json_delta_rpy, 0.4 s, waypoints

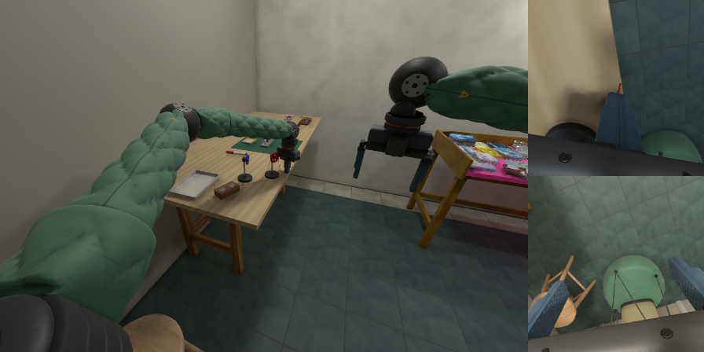R 641 10 260, 0 0 -100, 0 -100 0, 110. L 981 405 12, 0 0 -100, -24 -97 0, 0. Camera 142 48 510, 74 44 -51, 51 -86 0

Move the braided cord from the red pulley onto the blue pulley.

{"right": {"position": {"x": -0.3, "y": -0.3, "z": 0.1}, "rotation": {"roll": 0.1, "pitch": 0.0, "yaw": 0.0}}, "left": {"position": {"x": -21.0, "y": 11.9, "z": 139.0}}}
